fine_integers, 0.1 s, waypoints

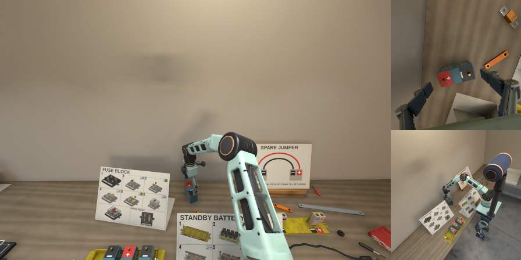R 611 167 101, 0 0 -100, -91 -42 0, 130. Base. Camera 12 135 797, 90 0 -44, 0 -100 0
61095,16672,10111,26489,-16889,-41,12965,0,0,0

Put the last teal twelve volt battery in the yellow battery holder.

61075,16608,6281,26410,-17023,-76,12965,4,52,1
